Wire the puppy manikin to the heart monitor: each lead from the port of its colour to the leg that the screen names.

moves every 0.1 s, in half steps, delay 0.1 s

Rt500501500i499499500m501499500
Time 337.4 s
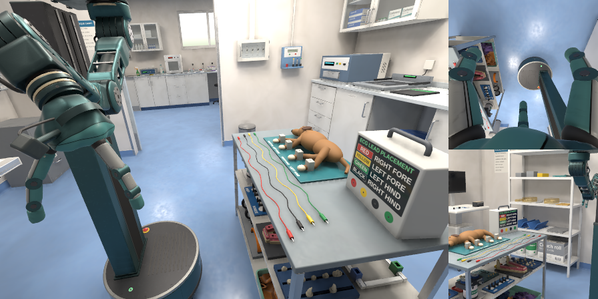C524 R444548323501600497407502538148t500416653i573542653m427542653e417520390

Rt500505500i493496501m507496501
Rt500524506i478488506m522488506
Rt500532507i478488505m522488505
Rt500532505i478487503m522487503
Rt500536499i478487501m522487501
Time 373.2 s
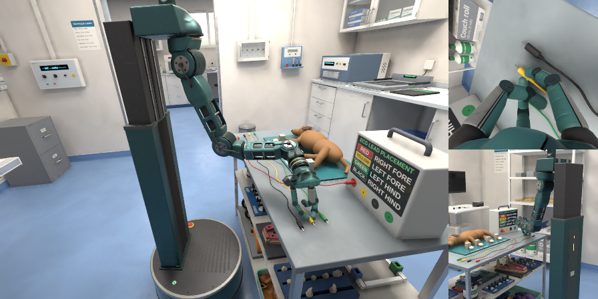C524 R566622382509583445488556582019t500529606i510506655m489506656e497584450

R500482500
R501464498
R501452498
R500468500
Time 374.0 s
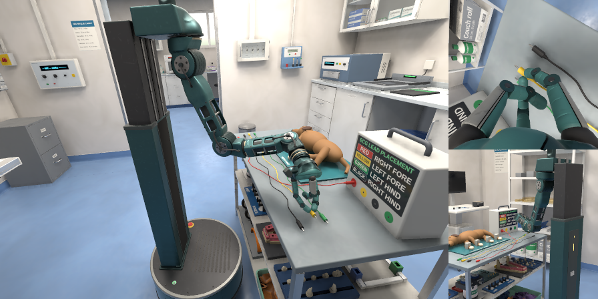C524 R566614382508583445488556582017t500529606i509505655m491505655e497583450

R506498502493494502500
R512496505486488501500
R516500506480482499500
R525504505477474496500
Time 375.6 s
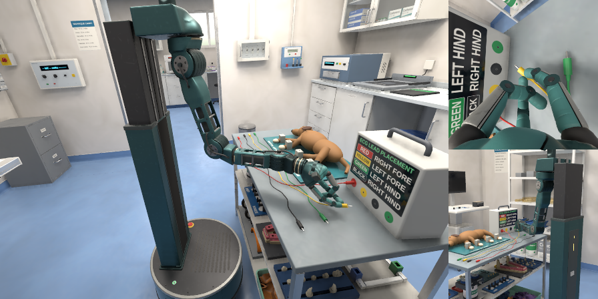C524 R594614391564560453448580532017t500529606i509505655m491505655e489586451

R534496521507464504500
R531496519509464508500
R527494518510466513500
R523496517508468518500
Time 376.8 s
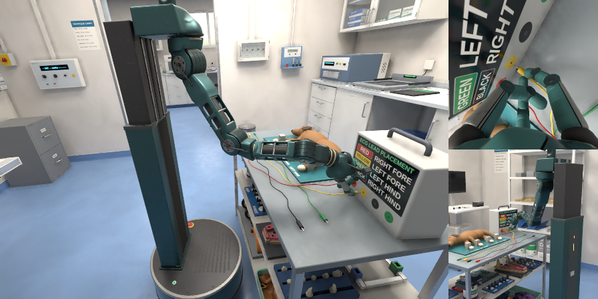C524 R610612402553585500415553502017t500529606i509505655m491505655e508575436

hold
hold
R506500500499498504500
R510498498498496509500
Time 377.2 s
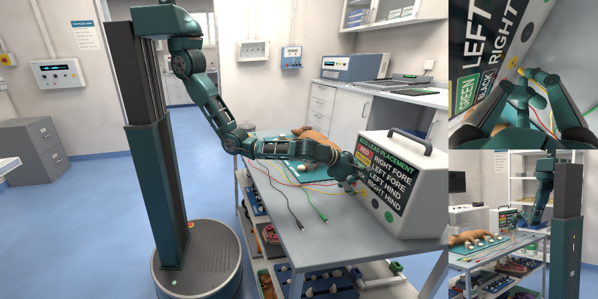C524 R610612402553585500415553501017t500529606i509505655m491505655e508574436

R508498499
R506500500
R504500501499500502500
R504498501
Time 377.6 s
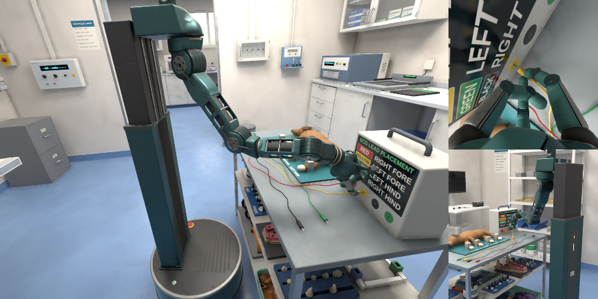C524 R611612402549587500413549500017t500529606i509505655m491505655e511573435

R506500500
R506500500
R506500500
R506500500
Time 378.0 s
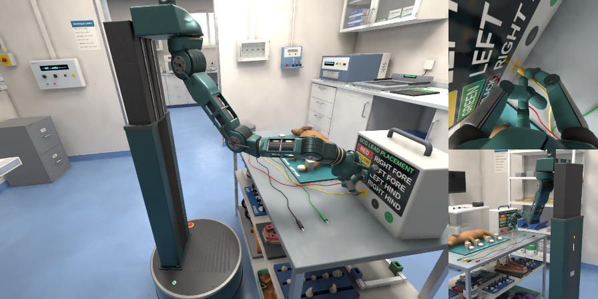C524 R612612402549587500413549499017t500529606i509505655m491505655e512572435

R507498501
R510498501
hold
R508500499
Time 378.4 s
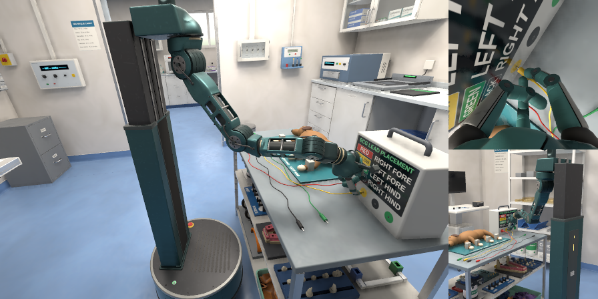C524 R613612402549587500413549499017t500529606i509505655m491505655e513571435

hold
hold
hold
hold
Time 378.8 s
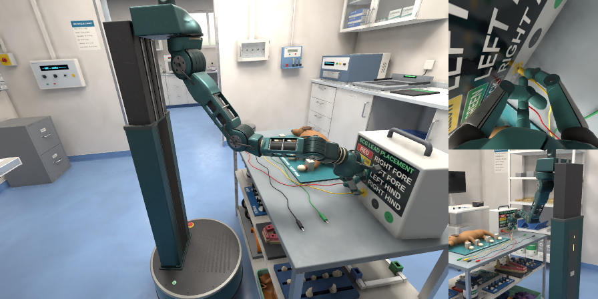C524 R614612402549587500413549499017t500529606i509505655m491505655e513571435

hold
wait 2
Rt500500501i506503501m497502500
Ri510506500m490506500
Ri509505500m491505500
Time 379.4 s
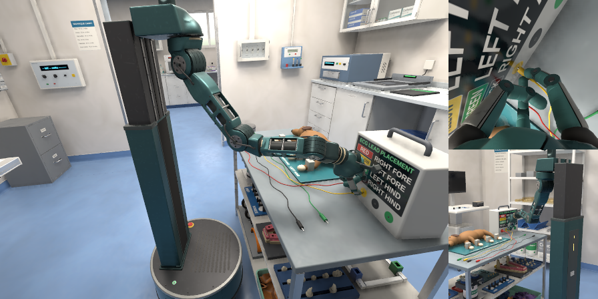C524 R614612402549587500413549499018t500529606i510506654m490506655e513571435

Rt500500498i507504500m492505500
Ri501501499m498501499
Rm501500499
Ri499499499m501499499
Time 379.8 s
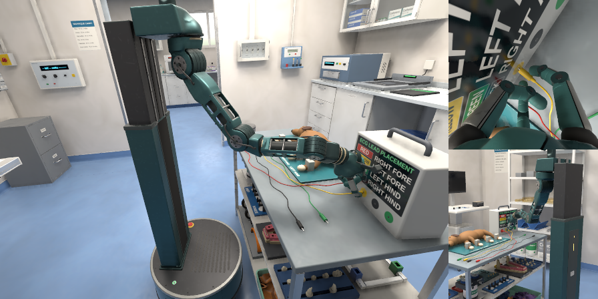C524 R614612402549587500413549499030t500529605i518510654m482510654e513571435

Rt500500501m501499499
Ri500500499
Rt500500502m500500499
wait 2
R484512500501500490500
R472522499500500484500
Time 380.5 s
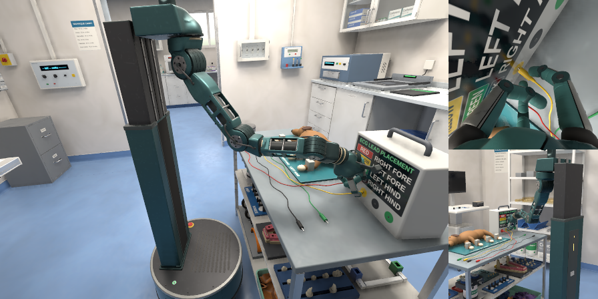C524 R613613402552586500414552499029t500529607i517510652m483510652e511572435

R477516499501500490500
R493502499501500496500
hold
hold
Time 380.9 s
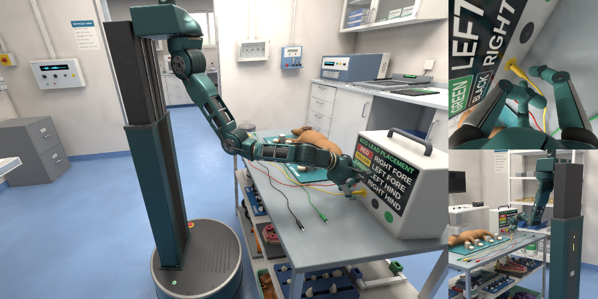C524 R610615402556583500417556500029t500529607i517510653m483510652e507575436

Ri492495500m509495500
Ri490494499m510494499
Ri490494499m510494499
Rm507496498
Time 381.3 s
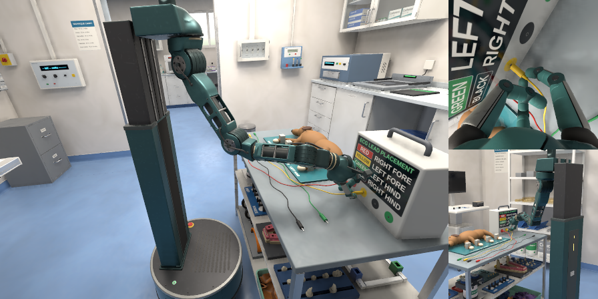C524 R610615402556583501417556500018t500529607i510506653m490506653e507575436

R500500500i492495497m510494496
Ri489493495m513492494
Rt500500499i486492492m516491491
Rt500500498i483490489m518489488
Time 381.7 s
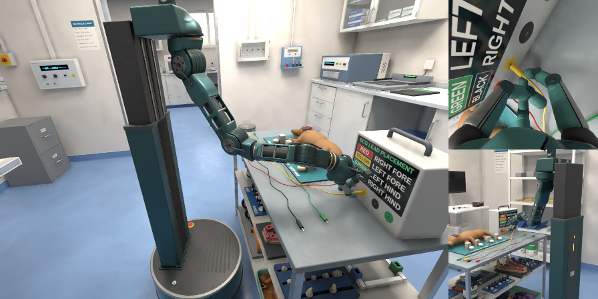C524 R610615402556583501417556500016t500529606i509505653m491505654e507575436

Ri482489488
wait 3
R504498501
hold
R507498501
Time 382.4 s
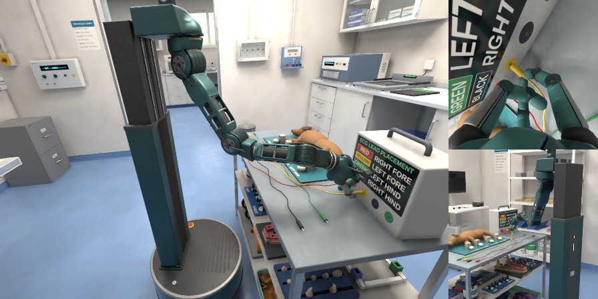C524 R610615402555583501417555500016t500529605i509505653m492505653e507575436

R511498502
R517498502
R520498501
R523498501
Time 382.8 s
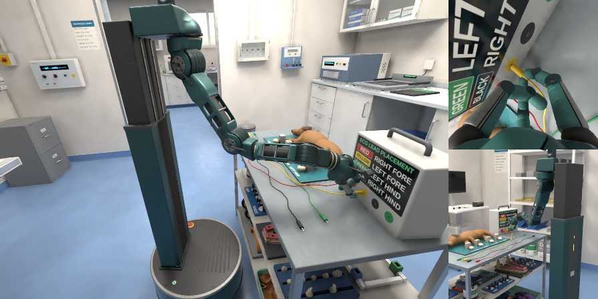C524 R612614402555583501417555500016t500529605i509505653m491505653e509574436

R520500501
R520498501
hold
hold
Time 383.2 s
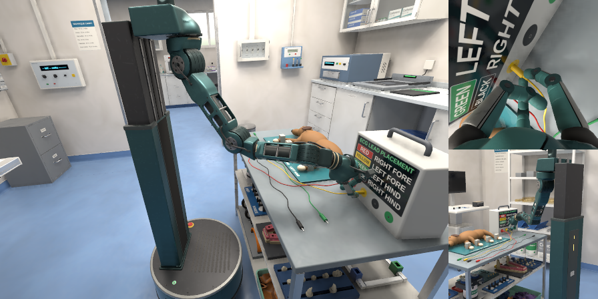C524 R612615402555584501416555500016t500529605i508505653m491505653e510573435

hold
hold
R507498501
R499498502
R499500502
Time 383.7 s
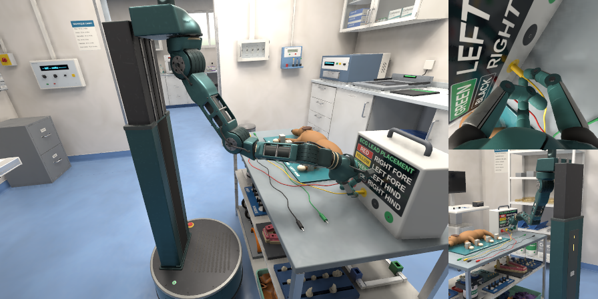C524 R612614402555583501417555500016t500529605i508505653m491505653e509574436

hold
hold
Ri509505499m492505500
Rt500500501m491505499
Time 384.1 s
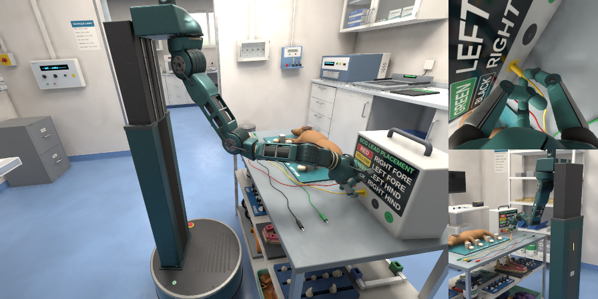C524 R612614402556583500417556500017t500529605i509505653m491505653e508574436

Rt500500502i509505499m491505499
Ri507504501
Ri501501501m499500501
Ri498499501m502499501
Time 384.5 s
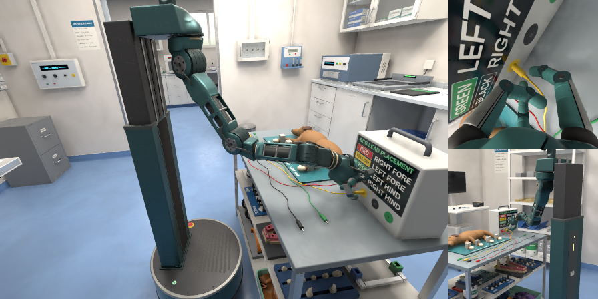C524 R612614402556583500417556500031t500529607i518511652m482510652e508574436

hold
hold
hold
R480498502500504494500
R462498502499506489500
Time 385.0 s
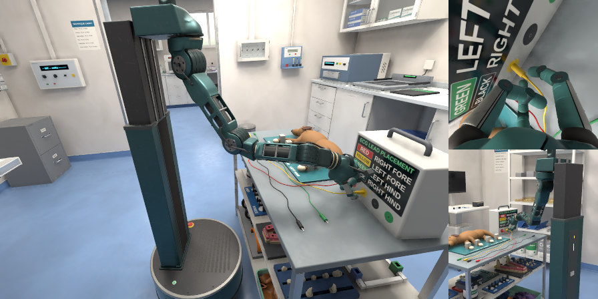C524 R611614402556583500417556500027t500529607i516509653m485509653e506576437

R454498495497512482500
R454496487495520475500
R463490479494524474500
R472482471494526476500
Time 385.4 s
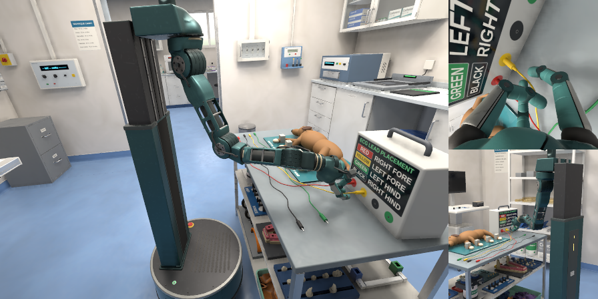C524 R602613400568573491427568507027t500529607i516509653m485509653e493583443

R479476463493528481500
R483476459493530481500
R482474456493530484500
R480474456495532485500
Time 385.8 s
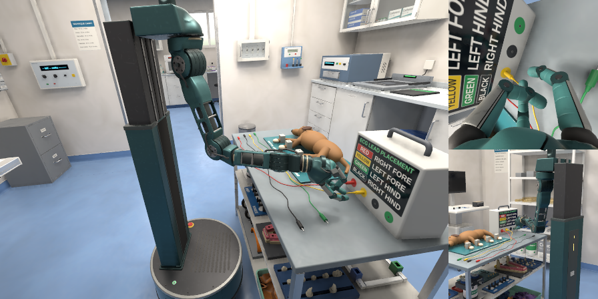C524 R597608391574561472442579518027t500529607i516509653m485509653e488586447

R480474456496534486500
R478478455496534489500
R477478456498534493500
R473484461500534494500
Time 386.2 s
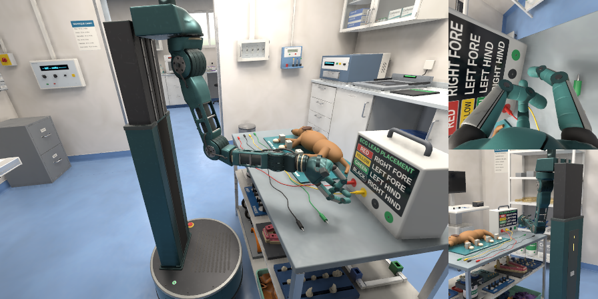C524 R592602381570553452455585529027t500529607i516509653m485509653e488586448

R469488463503536497500
R468490467505536497500
R465494473508536499500
R462500480509534502500
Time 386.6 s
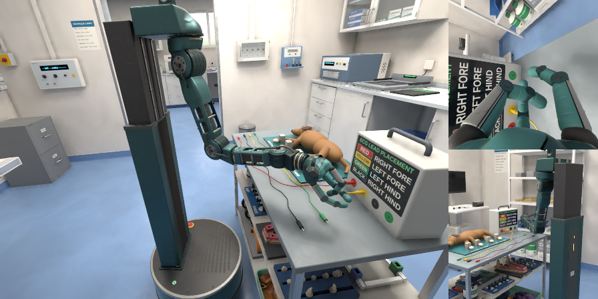C524 R585599372556553437467585542027t500529607i516509653m485509653e489586448

R461504487510534503500
R458508493513534506500
R458512503516532509500
R454516513519530508500
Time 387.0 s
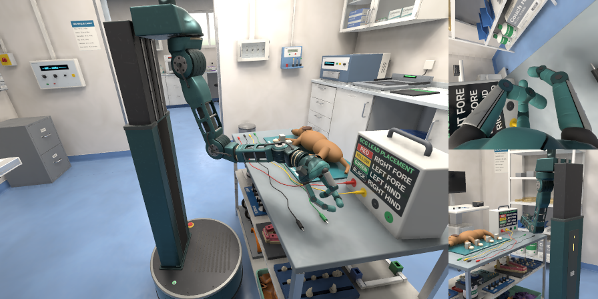C524 R575601370537561430477579557027t500529607i516509653m485509653e491585449

R452520522521528510500
R450526531522526511500
R448528539524522512500
R448528545526520512500
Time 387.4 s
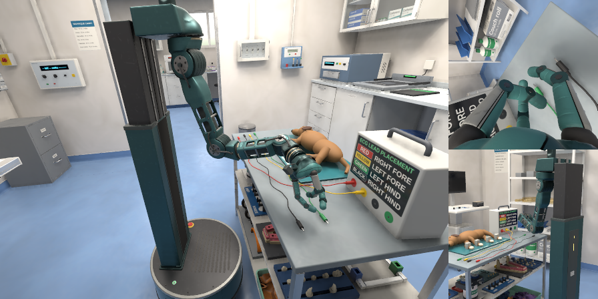C524 R564606376519574435485567573027t500529607i516509653m485509653e490586451

R456526539522516511500
R467522530516510509500
R483512514
R495504503
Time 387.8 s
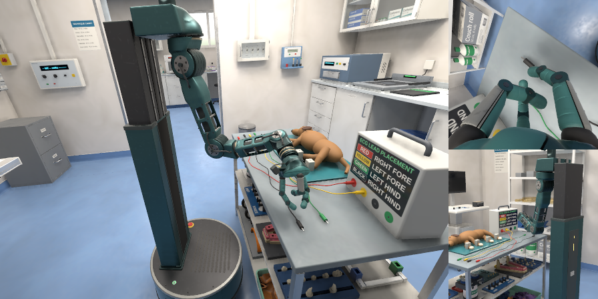C524 R555612384507584446488555583027t500529607i516509653m485509653e488587453

hold
hold
R503524481
R506546466501502498500
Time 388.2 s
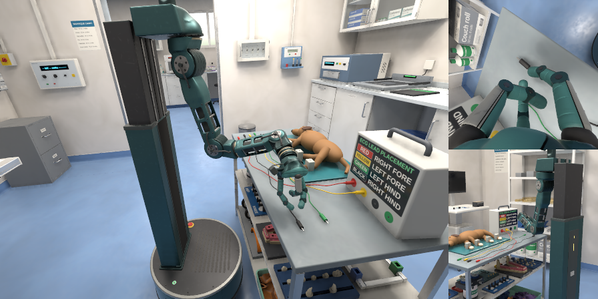C524 R555614382507584446488555583027t500529607i516509653m485509653e488586452

R505544467
R503530479500500500500
R501518490
R500508497
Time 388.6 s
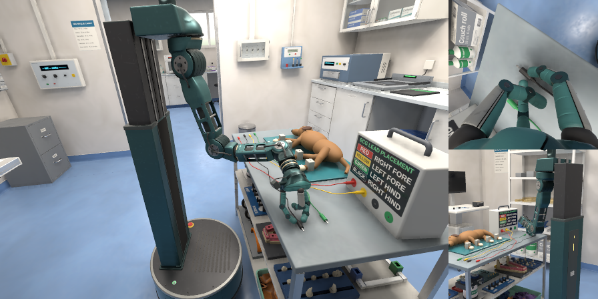C524 R555622377507584446489554583027t500529607i516509653m485509653e490586450

hold
R500502500
hold
hold
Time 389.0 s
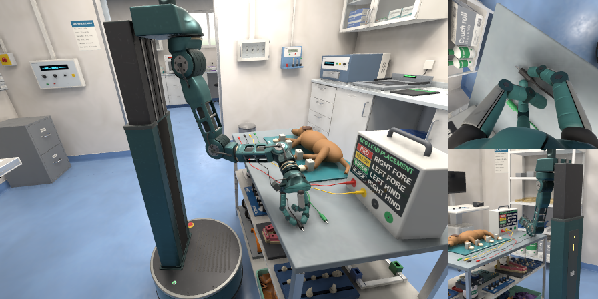C524 R555622377507584446489554583027t500529607i516509653m485509653e490586450

hold
Ri491495500m508495500
hold
Rm507496499
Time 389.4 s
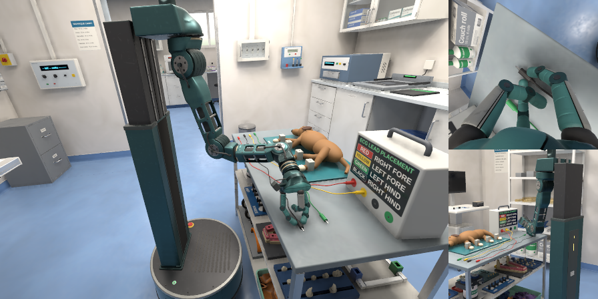C524 R555622377507584446489554583021t500529607i512507654m488507654e489586450

Ri492495497m508495497
Ri488493495m512493495
Ri485491492m516491493
Ri482490489m517490490
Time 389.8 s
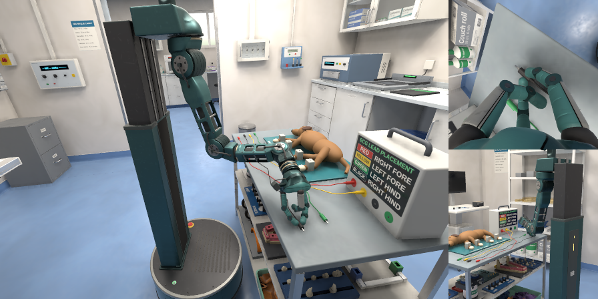C524 R555622377507584446489554583019t500529607i511506655m489506655e489586450

Rt500500499i482489489m519489489
Ri481489488
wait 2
R500492500
R500480500
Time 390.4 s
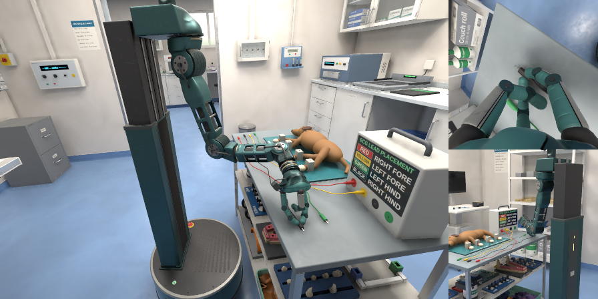C524 R555622377507584446489554583018t500529606i510506655m490506655e489586450

R501462498
R501452498
R500466500
hold
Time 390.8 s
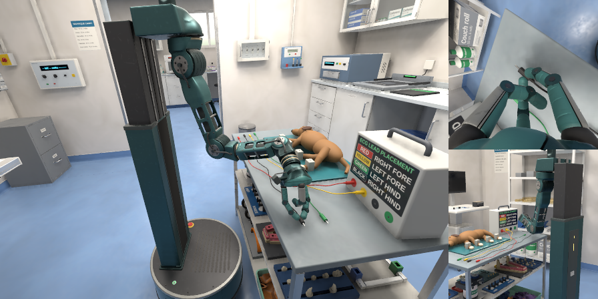C524 R556614377507584446489554583018t500529606i510506655m490506655e490586450

hold
hold
R503498497491496498500
R508498494484490497500
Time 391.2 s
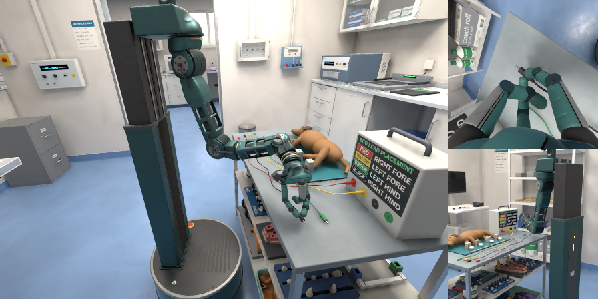C524 R556613377508582444488557582018t500529606i510506655m490506655e490586450

R515502492478482495500
R525504490477476493500
R533504492478472492500
R541506493481470492500
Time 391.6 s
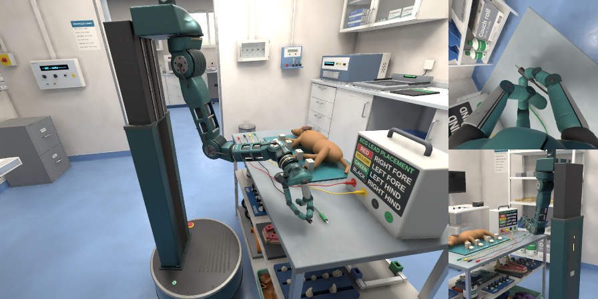C524 R561613375522572434479570569018t500529606i510506655m490506655e485587452

R546506495484468494500
R550506500488466495500
R553504503491464495500
R554504504493464496500
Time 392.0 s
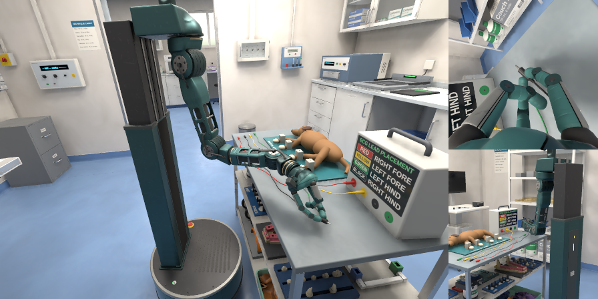C524 R573614374541564436466577554018t500529606i510506655m490506655e485587451

R553504506495464496500
R554502507497464497500
R553500509500462500500
R553498509502462501500
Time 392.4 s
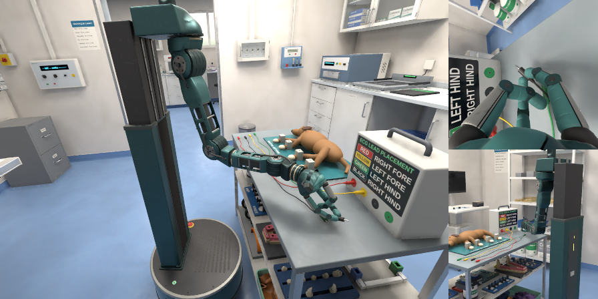C524 R586615376558562448453578541018t500529606i510506655m490506655e488586448

R550496509502464501500
R548494509502464504500
R543494511502464507500
R539496513505464510500
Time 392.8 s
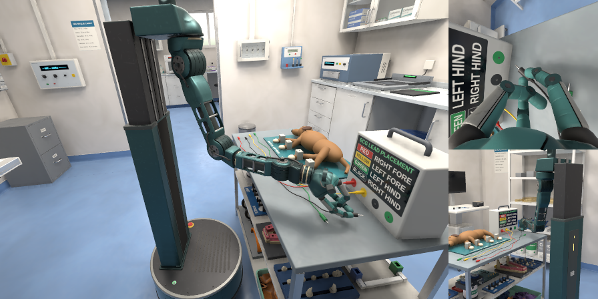C524 R597614379568565466441576527018t500529606i510506655m490506655e493583442

R536492513504464511500
R532490512504466514500
R529492512504468517500
R527492515506468518500
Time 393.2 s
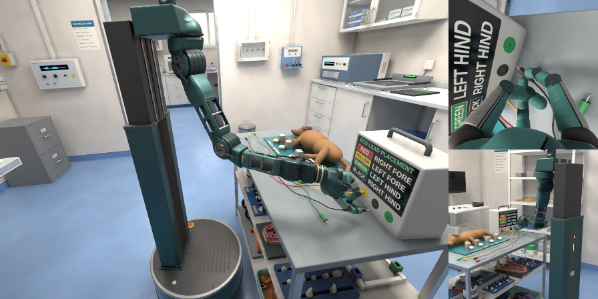C524 R604613382567573486428568512018t500529606i510506655m490506655e501577433

R524494518505472522500
R523494517502476523500
R521496515501482517500
R518498510502490510500
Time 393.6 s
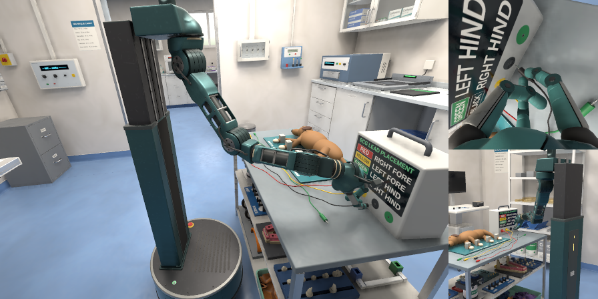C524 R609612386557582499418557500018t500529606i510506655m490506655e510570427

hold
R503498503
hold
hold
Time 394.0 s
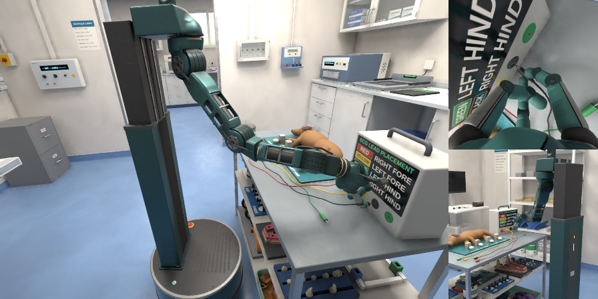C524 R610612387555583501417555499018t500529606i510506655m490506655e511569426

R504502498499500502500
R508502499496498502500
R507500501
R504500501
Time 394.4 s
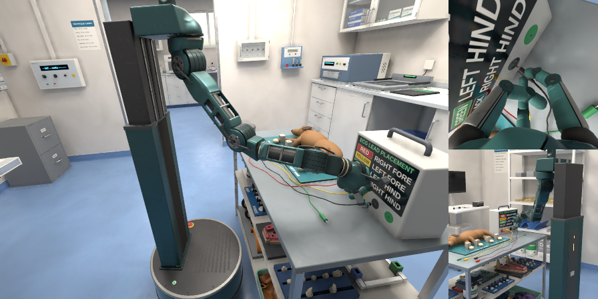C524 R611612387554584500416554497018t500529606i510506655m490506655e512568426

R506500500
R506500500
R506500500
hold
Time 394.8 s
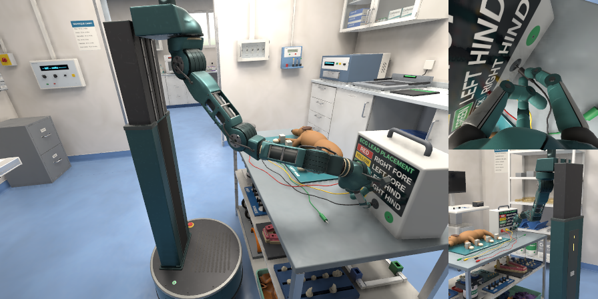C524 R612613387554584500416554497018t500529606i510506655m490506655e513567426

R506498500
hold
R507500501
R507502501
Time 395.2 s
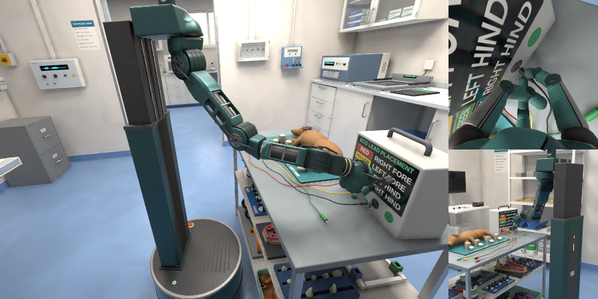C524 R613612387554584499416554497018t500529606i510506655m490506655e514566425

R507500501
R508500499
R507500501
hold
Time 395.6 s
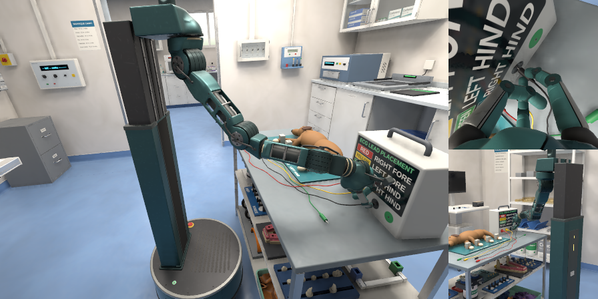C524 R614612387554584500416554497018t500529606i510506655m490506655e515565425

hold
hold
Rt500500499i509505500m491505500
hold
Rt500500501i509505499m491505499
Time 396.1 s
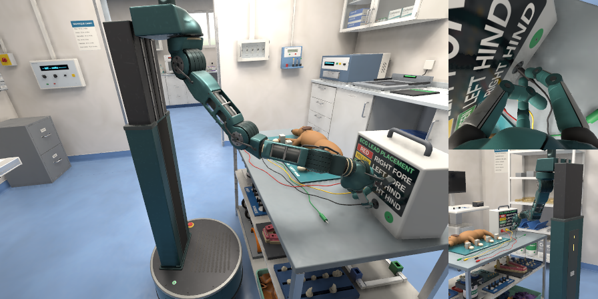C524 R614612387554584499416554497025t500529605i515508654m486508654e515565425

hold
Ri500500499m499500499
Rm501499499
hold
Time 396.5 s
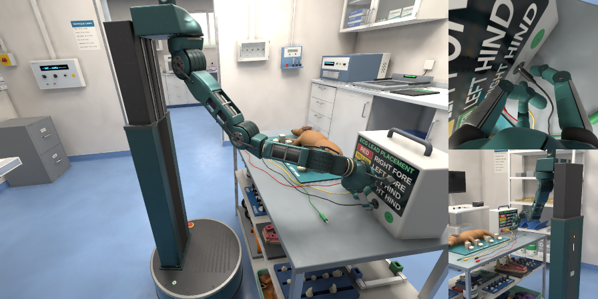C524 R614612387555584500416554497030t500530606i518510653m482510653e515565425

hold
hold
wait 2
R488510495503502500500
R478516489504504501500
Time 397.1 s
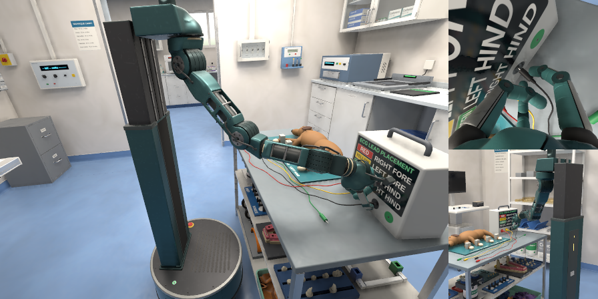C524 R613613386555584500416555498030t500529606i518510653m482510653e515565425

R482512493
hold
hold
R500500500
Ri491495499m509495499
